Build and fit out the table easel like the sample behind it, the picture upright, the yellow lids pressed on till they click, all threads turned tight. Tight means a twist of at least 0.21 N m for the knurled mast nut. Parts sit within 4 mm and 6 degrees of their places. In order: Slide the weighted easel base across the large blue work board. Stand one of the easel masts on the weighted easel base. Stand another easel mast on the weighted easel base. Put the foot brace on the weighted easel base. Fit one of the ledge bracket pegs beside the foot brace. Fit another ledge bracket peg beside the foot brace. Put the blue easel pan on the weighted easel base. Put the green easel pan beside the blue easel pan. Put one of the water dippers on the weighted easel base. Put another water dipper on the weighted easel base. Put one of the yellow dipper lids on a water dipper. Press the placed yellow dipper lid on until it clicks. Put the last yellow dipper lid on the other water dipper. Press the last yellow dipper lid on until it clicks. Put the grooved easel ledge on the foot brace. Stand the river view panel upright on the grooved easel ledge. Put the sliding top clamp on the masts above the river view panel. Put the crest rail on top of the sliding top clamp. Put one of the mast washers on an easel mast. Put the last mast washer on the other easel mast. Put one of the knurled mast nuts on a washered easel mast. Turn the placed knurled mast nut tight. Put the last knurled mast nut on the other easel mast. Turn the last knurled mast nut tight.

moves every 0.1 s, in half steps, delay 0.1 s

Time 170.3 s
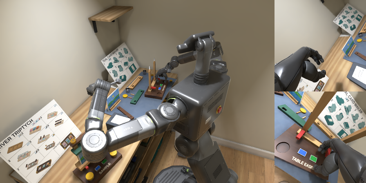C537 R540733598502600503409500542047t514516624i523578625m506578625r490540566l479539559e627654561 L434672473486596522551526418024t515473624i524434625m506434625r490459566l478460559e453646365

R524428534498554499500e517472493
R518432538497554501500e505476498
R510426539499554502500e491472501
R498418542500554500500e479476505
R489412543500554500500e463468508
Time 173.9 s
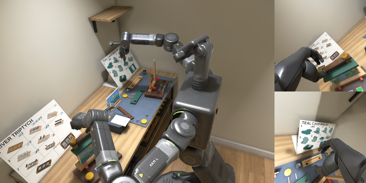C537 R465673592500600500474500597048t515516624i523579625m506578625r490540566l479539559e549630552 L426672413479596516576526441024t515473624i524434625m506434625r490459566l478460559e482646317

E473494
E448488
E434484
E441486
R503498499
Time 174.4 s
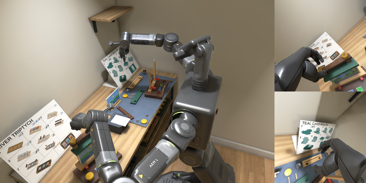C537 R465673591500600500474500597048t515516624i523579625m506578625r490540566l479539559e549630552 L426672412479596516576526441024t515473624i524434625m506434625r490459566l478460559e482646317

hold
hold
hold
hold
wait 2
R503528499
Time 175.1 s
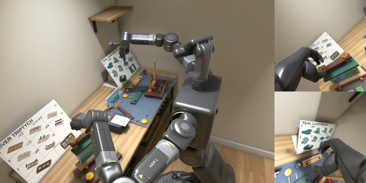C537 R465673591500600500474500597048t515516624i523579625m506578625r490540566l479539559e549630552 L426672412479596516576526441024t515473624i524434625m506434625r490459566l478460559e482646317

R503562499
R502600501 L502498501
R502616501e498542510
R503632499
R501636498
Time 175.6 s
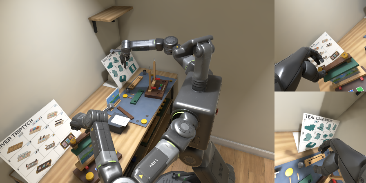C537 R465690591500600500474500597048t515516624i523579625m506578625r490540566l479539559e550637554 L426672412479596516576526441024t515473624i524434625m506434625r490459566l478460559e481646317

R501636498
R501632498e480556496
R501620498
R503606499
R501582498
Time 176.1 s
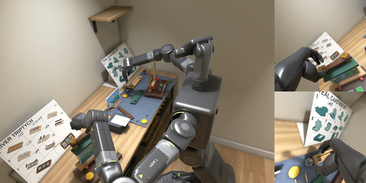C537 R464724591501600500474501597048t515516624i523579625m506578625r490540566l479539559e546651553 L426672412479596516576526441024t515473624i524434625m506434625r490459566l478460559e482646317

R503562499
R502534501
hold
hold
hold
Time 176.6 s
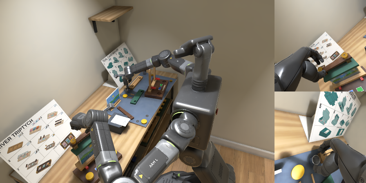C537 R464738591500600500474500597048t515516624i523579625m506578625r490540566l479539559e543659552 L426672412479596516576526441024t515473624i524434625m506434625r490459566l478460559e482646317

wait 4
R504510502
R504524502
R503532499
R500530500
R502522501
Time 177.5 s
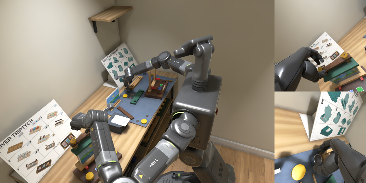C537 R465743591500600500474500597048t515516624i523579625m506578625r490540566l479539559e542661551 L426672412479596516576526441024t515473624i524434625m506434625r490459566l478460559e481646317

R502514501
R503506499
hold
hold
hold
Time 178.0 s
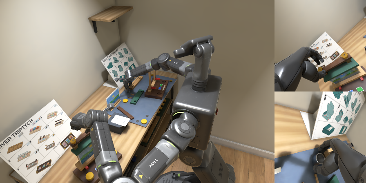C537 R465746591500600500474500597048t515516624i523579625m506578625r490540566l479539559e541664550 L426672412479596516576526441024t515473624i524434625m506434625r490459566l478460559e481646317

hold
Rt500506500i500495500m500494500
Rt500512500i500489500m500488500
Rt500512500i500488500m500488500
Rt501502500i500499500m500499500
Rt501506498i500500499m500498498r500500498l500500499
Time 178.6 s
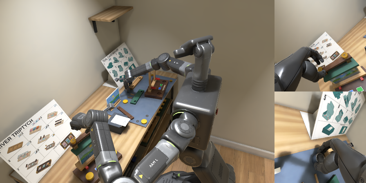C537 R465746591500600500474500597030t515524625i523568626m506570626r490540566l479539559e541664550 L426672412479596516576526441024t515473624i524434625m506434625r490459566l478460559e481646317

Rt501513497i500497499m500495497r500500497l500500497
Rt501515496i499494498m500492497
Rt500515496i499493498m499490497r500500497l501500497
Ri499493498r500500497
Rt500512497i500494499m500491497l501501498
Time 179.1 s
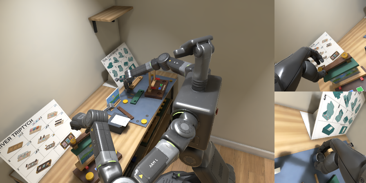C537 R465746591500600500474500597028t515526624i523569624m506570625r491540562l479539556e541664550 L426672412479596516576526441024t515473624i524434625m506434625r490459566l478460559e481646317

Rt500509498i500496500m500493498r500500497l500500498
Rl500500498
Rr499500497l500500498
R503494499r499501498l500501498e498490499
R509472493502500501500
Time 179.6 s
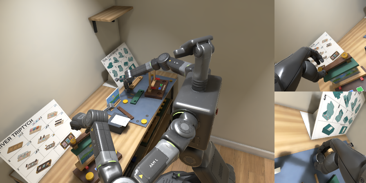C537 R465746591500600500474500597029t515525624i524569625m506570625r490540558l479540553e541664550 L426672412479596516576526441024t515473624i524434625m506434625r490459566l478460559e481646317

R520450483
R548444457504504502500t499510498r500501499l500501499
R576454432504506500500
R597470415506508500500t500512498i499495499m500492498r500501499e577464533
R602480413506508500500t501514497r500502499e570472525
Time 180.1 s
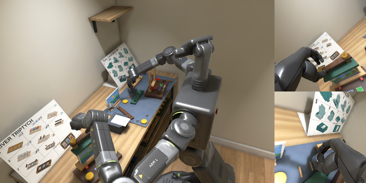C537 R475736582499600503477497597029t514525624i524568625m506570625r490541557l478541551e551655556 L426672412479596516576526441024t515473624i524434625m506434625r490459566l478460559e482646317

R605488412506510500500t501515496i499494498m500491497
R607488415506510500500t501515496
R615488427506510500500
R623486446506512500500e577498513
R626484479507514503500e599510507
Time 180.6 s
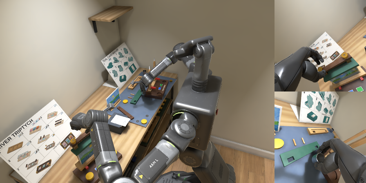C537 R502732562498600510485490598028t515526624i523568625m506570625r490543556l478541551e570652561 L426672412479596516576526441024t515473624i524434625m506434625r490459566l478460559e481646317

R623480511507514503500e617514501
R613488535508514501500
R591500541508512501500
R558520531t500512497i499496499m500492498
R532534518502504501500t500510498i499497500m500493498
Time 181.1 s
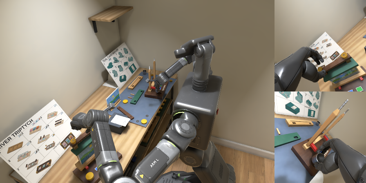C537 R529730566497599517496483599028t515526624i523568625m506570625r490543556l478541551e596654561 L427672412479596516576526441024t515473624i524434625m506434625r490459566l478460559e481646317

R510528507
Ri500496499
hold
R500498500
hold
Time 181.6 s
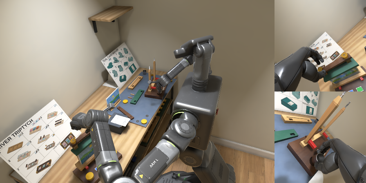C537 R531735567497598517497483598029t514525624i524568625m506570625r490543556l478541551e599655560 L426672412479596516576526441024t515473624i524434625m506434625r490459566l478460559e481646317

hold
hold
R497500501
hold
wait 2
R498504499500502496500
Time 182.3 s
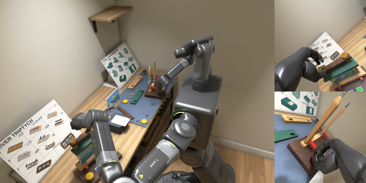C537 R531735568497598517497483598029t514525624i524568625m506570625r490543556l478541551e598655560 L426672412479596516576526441024t515473624i524434625m506434625r490459566l478460559e481646317

R496512498500502494500
R496516498500502496500
R498514499
R501506498
R500502496
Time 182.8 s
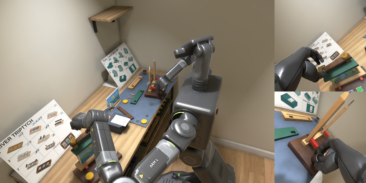C537 R531738568500599517498483599029t514525624i524568625m506570625r490543556l478541551e595656561 L426672412479596516576526441024t515473624i524434625m506434625r490459566l478460559e481646317

R500500494
R500500494498500499500
R501500498491500501500
R498500504483500499500
R499502508478504500500t500511497i499496499
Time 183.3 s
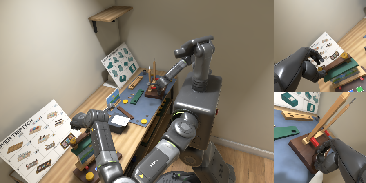C537 R531738567500599513498487599029t514526624i524568625m506571625r490543556l478541551e595656561 L426672412479596516576526441024t515473624i524434625m506434625r490459566l478460559e481646317

R500504511478508500500t501512497i499495499m500491498
R500506511480516500500t501514496i499494499m500490497
R499506508485524500500t501509498i499496500m500492498
R498504504495528502500
R500504500502526501500t501510498i499496499
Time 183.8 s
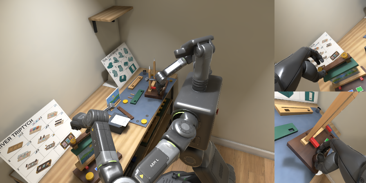C537 R531740569500600497511503599029t514526624i524568625m506571626r490543556l478541551e597655561 L426672412479596516576526441024t515473624i524434625m506434625r490459566l478460559e481646317

R501504498504516500500t502512497i499495498m500491497
R501502498503506499500t501511497m500492497
Rt501510498i499497499
R498498499
Rm500493498
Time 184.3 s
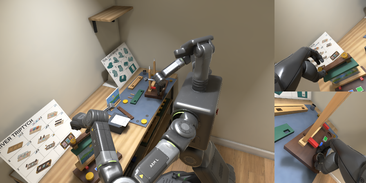C537 R531740569500600499520501598029t514525624i523568625m506570625r490543556l478541551e593656561 L426672412479596516576526441024t515473624i524434625m506434625r490459566l478460559e481646317

Rt501505499i500498500m500497499
Rt500501500i501500500m500500501
Rt500499500i500501500m500501500
Rt500498500i500502500m500501500
Rt500498500i500502500m500502499
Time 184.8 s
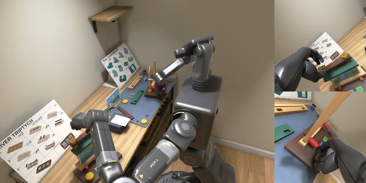C537 R531740569500600499520501598032t514524624i523569625m506572626r490543556l478541551e593656561 L426672412479596516576526441024t515473624i524434625m506434625r490459566l478460559e481646317

Rt500497500i500503500m500503500
Rt500494500i500506500m500505500r500499504l500500502
Rt501494500l500499503
Rr500497504l501498506
Ri500502500r500499505
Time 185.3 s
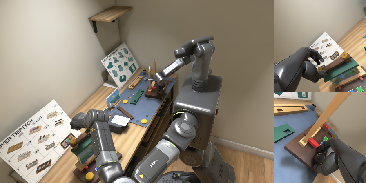C537 R531740569500600499520501598044t514518624i523576625m506577626r490542559l478541553e593656561 L426672412479596516576526441024t515473624i524434625m506434625r490459566l478460559e481646317

Rr500499505l500500503
Rr500500504l500500502
Rl500500502
Rr500500502
Rr500500501
R500494500t500499500i500501500m500501499
R499472497500498500500
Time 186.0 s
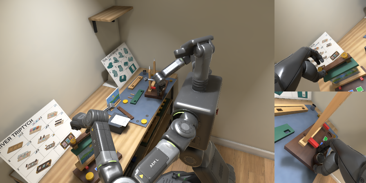C537 R531740569500600499520501598046t515517624i523577625m506578626r490540566l479539559e593656561 L426672412479596516576526441024t515473624i524434625m506434625r490459566l478460559e481646317

R494444493502492501500m500501500
R479418483503478503500
R464406472505464504500
R450402464504454506500
R447406460506450507500
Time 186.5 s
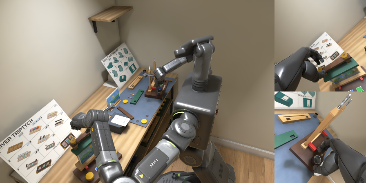C537 R527726566498600501506499600047t515516624i523578625m506579625r490540566l479539559e598653560 L426672412479596516576526441024t515473624i524434625m506434625r490459566l478460559e481646317

R445412461506446507500
R446418462508444508500e510484496
R446422464508444508500e508482497
R449426467508446508500
R448428469508444508500
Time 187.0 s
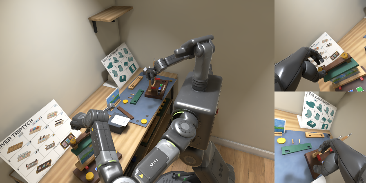C537 R513704557491599504462492592048t515516624i523578625m506579625r490540566l479539559e601650560 L426672412479596516576527441024t515473624i524434625m506434625r490459566l478460559e481646317

R452428471510446507500
R453432473510446507500
R452434475510446507500
R451434477510446507500
R455438477510448507500
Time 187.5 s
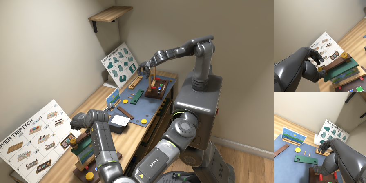C537 R500687549483598507424483563048t515516624i523578625m506579625r490540566l479539559e601647560 L426672412479596516576526441024t515473624i524434625m506434625r490459566l478460559e481646317

R460444481510454507500
R466452483508460506500
R473462486507468505500
R481472490505474504500
R489484495
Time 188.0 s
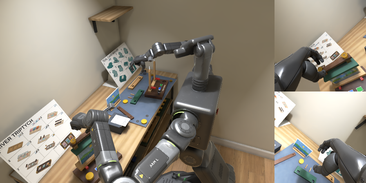C537 R490674545476597507408475529048t515516624i523578625m506579625r490540566l479539559e598645560 L426672412479596516576526441024t515473624i524434625m506434625r490459566l478460559e481646317

hold
R500498500500500500500
hold
hold
B500497504
B498488516
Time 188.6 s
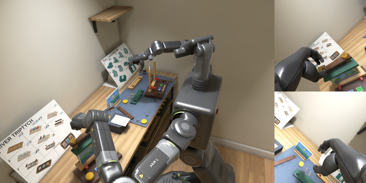C537 R489672544475597506406474523048t515516624i523578625m506579625r490540566l479539559e598645560 L426672412479596516576526441024t515473624i524434625m506434625r490459566l478460559e481646317

B497476533
B496464549
B495456561
B495451568
B495451568
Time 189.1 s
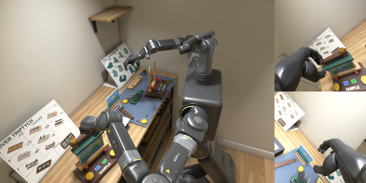C537 R480672546474597502404474508048t515516624i523578625m506579625r490540566l479539559e587645576 L439672405477596513585526454024t515473624i524434625m506434625r490459566l478460559e504646320

B496455562
B496462553
B497472540
B498484524
hold
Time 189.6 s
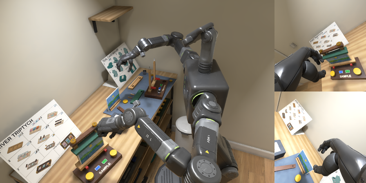C537 R468672546474597497404474489048t515516624i523578625m506579625r490540566l479539559e565644598 L456672401475596507592527472024t515473624i524434625m506434625r490459566l478460559e540646329

hold
hold
hold
hold
hold
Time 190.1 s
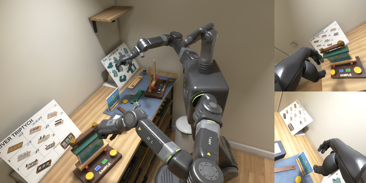C537 R467672544474597497404474488048t515516624i523578625m506579625r490540566l479539559e564645599 L456672399475596508592526472024t515473624i524434625m506434625r490459566l478460559e542646330

hold
R500498500
hold
hold
hold
